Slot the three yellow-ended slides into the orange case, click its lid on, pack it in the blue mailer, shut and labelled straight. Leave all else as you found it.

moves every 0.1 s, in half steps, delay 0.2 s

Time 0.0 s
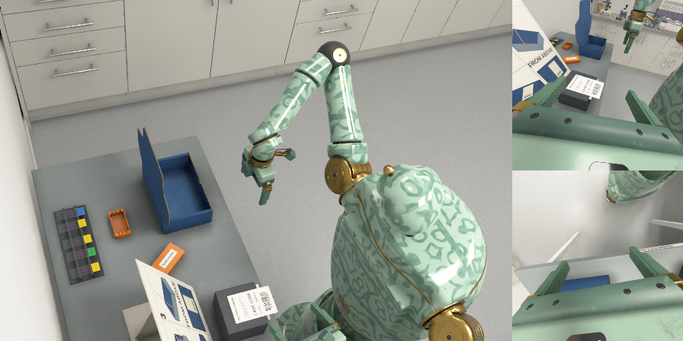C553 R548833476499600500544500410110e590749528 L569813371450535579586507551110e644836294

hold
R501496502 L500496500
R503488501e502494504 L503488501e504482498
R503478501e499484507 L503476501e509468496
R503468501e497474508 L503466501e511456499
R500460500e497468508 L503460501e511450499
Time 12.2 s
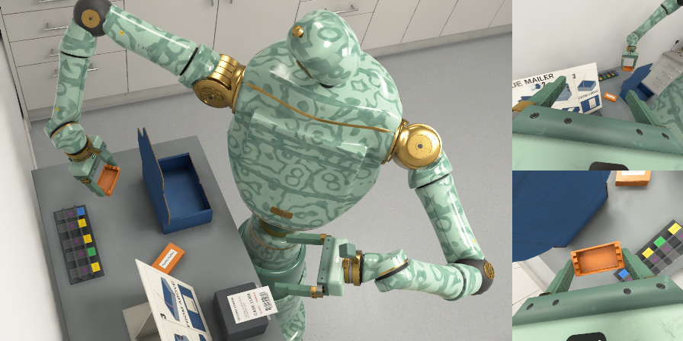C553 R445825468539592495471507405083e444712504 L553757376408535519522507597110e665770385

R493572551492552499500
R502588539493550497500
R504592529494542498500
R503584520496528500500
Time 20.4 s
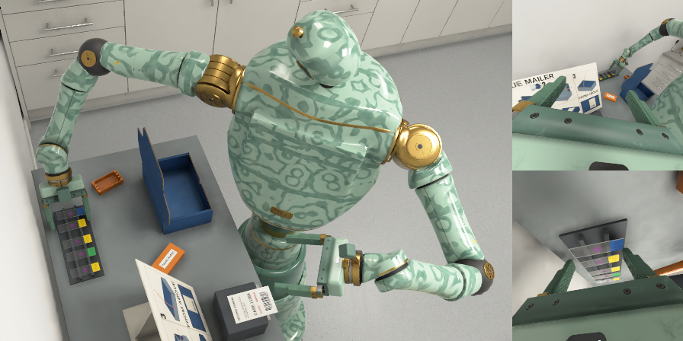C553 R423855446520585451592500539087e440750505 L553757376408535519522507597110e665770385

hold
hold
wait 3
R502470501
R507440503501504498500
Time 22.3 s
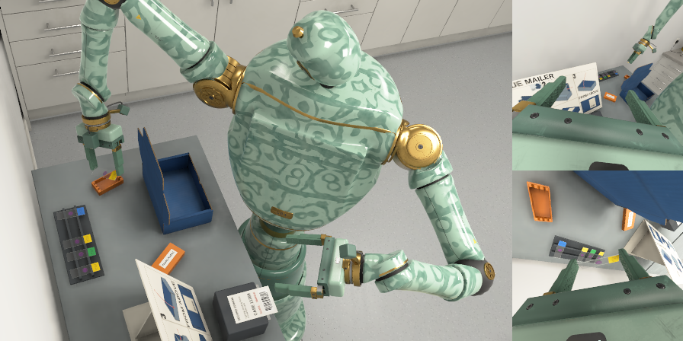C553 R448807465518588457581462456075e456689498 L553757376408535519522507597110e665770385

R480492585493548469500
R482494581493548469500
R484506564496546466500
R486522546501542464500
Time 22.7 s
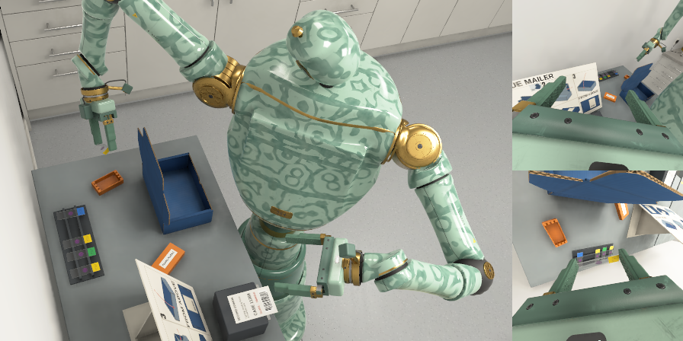C553 R443805483520580444549442435075e454693504 L553757376408535519522507597110e665770385

R493534525509536459500
R498542506513532456500
R501550496515528454500
R503552493516528453500
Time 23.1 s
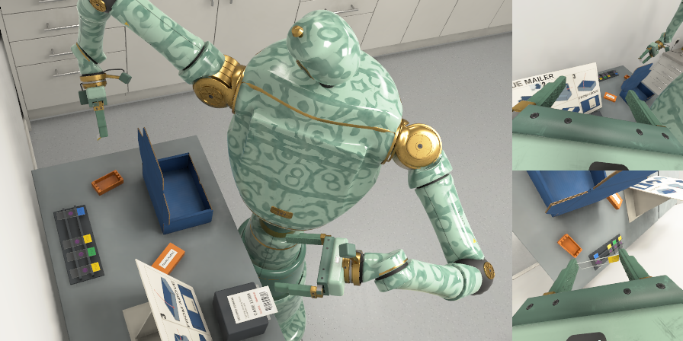C553 R441810492525576440509436424075e447704503 L553757377408535518522507597110e665770385

R501552492516530453500
R501552492515530454500
R500552489515528454500
R500552489516528453500
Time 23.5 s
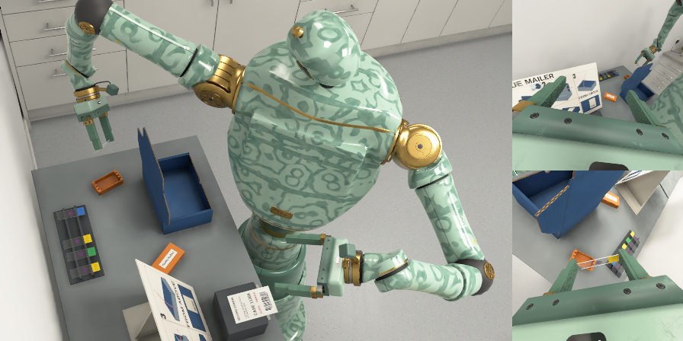C553 R441822490539571441470449419075e441719501 L553757376408535518522507597110e665770385

R500550489516530453500
R500550489515530454500
R499550491515530454500
R499550491515528456500
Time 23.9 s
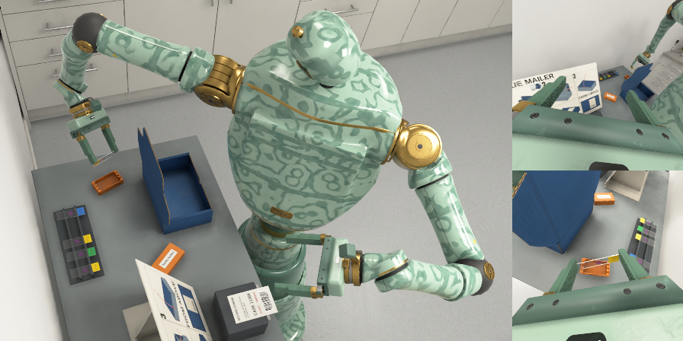C553 R441833487550562439439475425075e439735505 L553757376408535519522507597110e665770385

R499548491509518471500
R500544496504508489500
R501526498
hold
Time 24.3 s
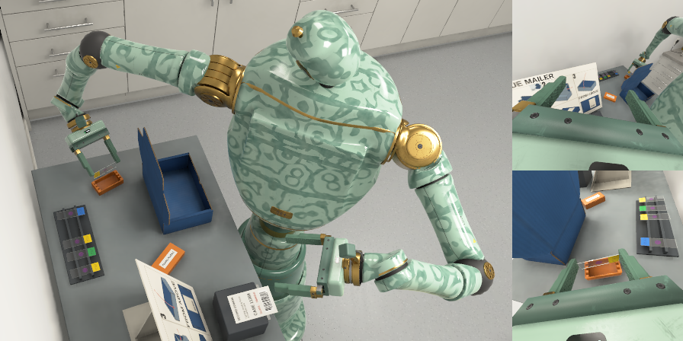C553 R441844485555553435424500435075e441751509 L553757376408535519522507597110e665770385

hold
hold
hold
hold
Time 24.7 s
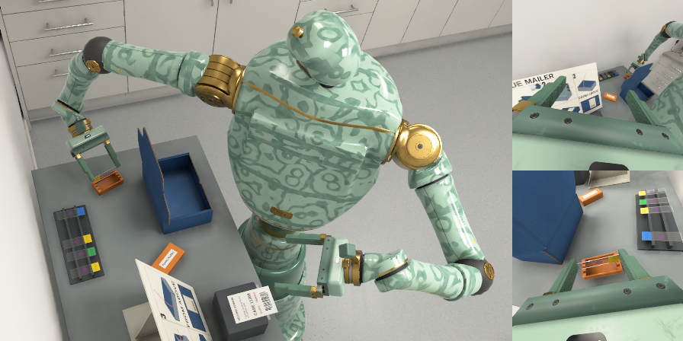C553 R441846485555553435424500435075e442752509 L553757376408535519522507597110e665770385

hold
R510502491
R517506483501502498500
R515510482
R509512488
hold
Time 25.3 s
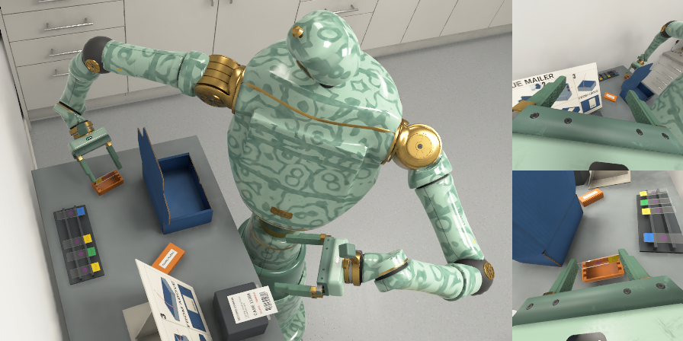C553 R443847483555553435423501436075e442752509 L553757376408535519522507597110e665770385

hold
hold
R502502501
R502506501
R500510500
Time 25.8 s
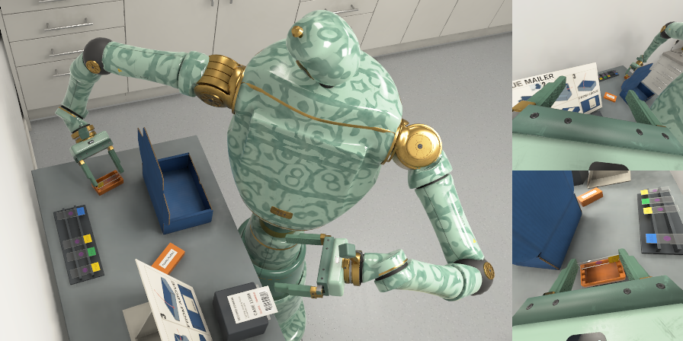C553 R444848482555553435423501436075e442753509 L553757376408535519522507597110e665770385

R500510500
R500508500
R500508500
R502508501
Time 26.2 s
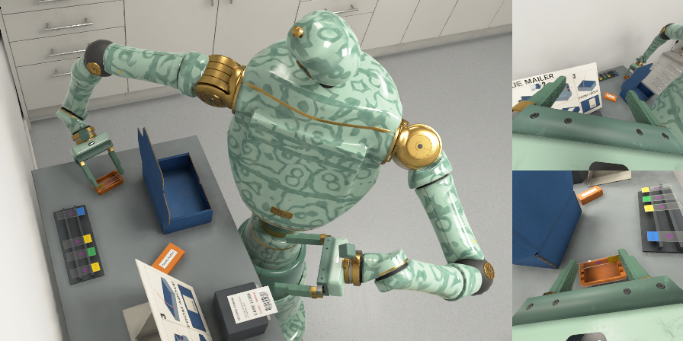C553 R444850482555553435423501436075e442755510 L553757376408535519522507597110e665770385

R502508501
R500510500
R500498500
R500498500
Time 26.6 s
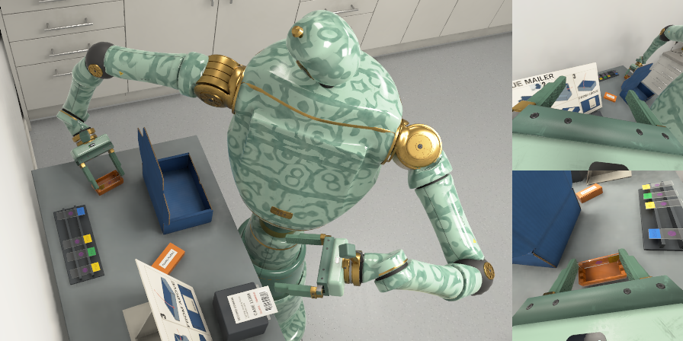C553 R444852482554553435423501436075e443757510 L553757376408535519522507597110e665770385

hold
hold
hold
hold
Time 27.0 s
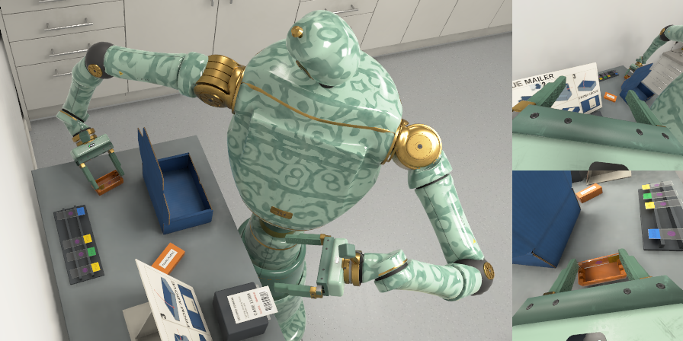C553 R444852482555553435423501436075e443757510 L553757376408535519522507597110e665770385

R499500502500500500516
hold
hold
hold
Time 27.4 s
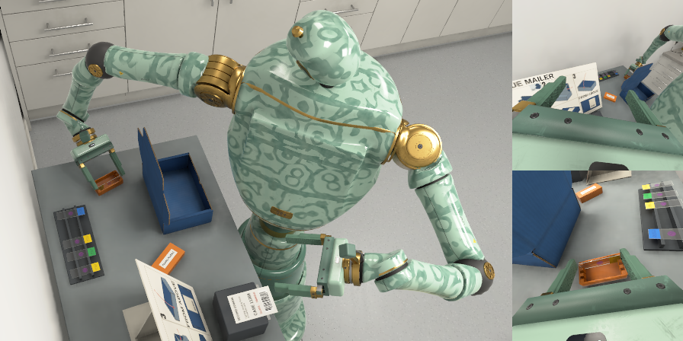C553 R444852482554553435423501436091e443757510 L553757376408535519522507597110e665770385

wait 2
R501472498500500500505
R498444495499496502500
R492432486494484515500
R490432475487470527500
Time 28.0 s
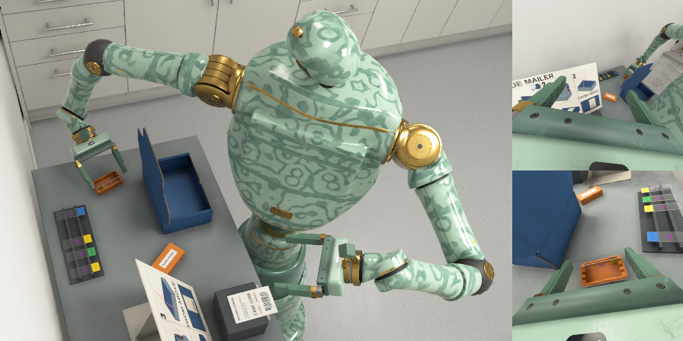C553 R444846482555553436424500435096e441750509 L553757377408535518522507597110e665770385

R487434467484464535500
R483434466486462537500
R481434465486460535500
R483434466486460535500
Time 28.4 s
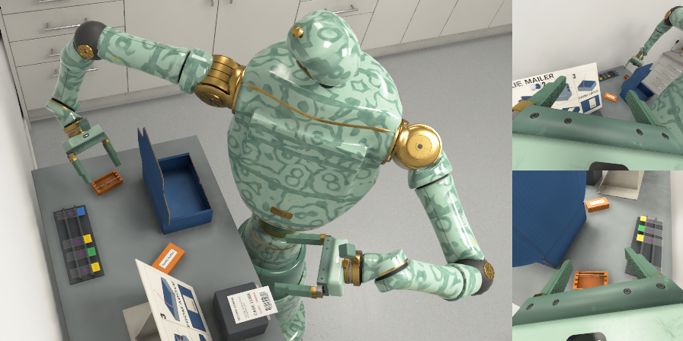C553 R441832475555561444445477420096e439731503 L553757376408535518522507597110e665770385

R483434466486462537500
R487438467484462537500
R496448471484460535500
R509460478485460533500
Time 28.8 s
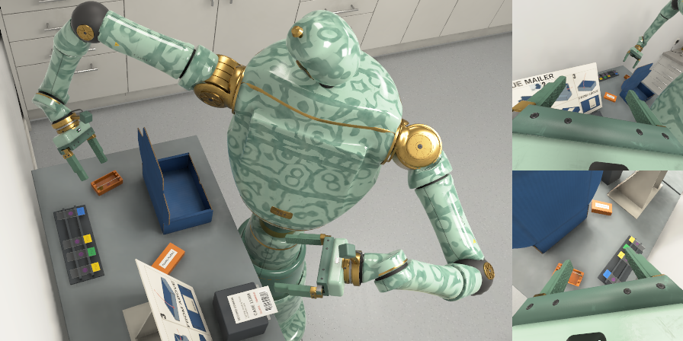C553 R437818468552571453479457412096e442714498 L553757376408535519522507597110e665770385

R517474485484460530500
R521482489482458530500
R524488492482456530500
R528490494484458530500
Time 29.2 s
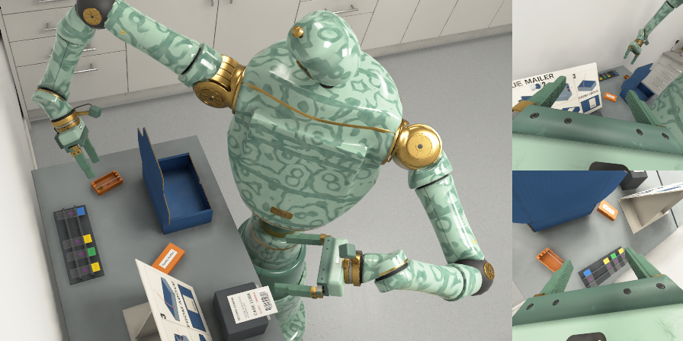C553 R440811464547578459519446418096e446704498 L553757376408535519522507597110e665770385

R531490493484458530500
R531490493482458530500e520478525
R526494493482458530500
R521498491482458530500
